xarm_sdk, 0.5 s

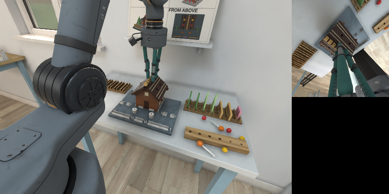R 574 -37 988, 1 0 -100, -1 -100 0, 25. Base. Camera 48 -207 1248, 77 29 -56, 36 -93 1
arm.set_servo_cartesian([573.5, -36.9, 987.5, 180.0, -0.7, -0.9])
arm.set_gripper_position(165)
base.move(0.0, 0.0, 0.0)

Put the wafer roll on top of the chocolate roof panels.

arm.set_servo_cartesian([573.7, -36.4, 980.0, 180.0, -0.8, -0.3])
arm.set_gripper_position(140)
base.move(0.0, -0.1, 0.0)
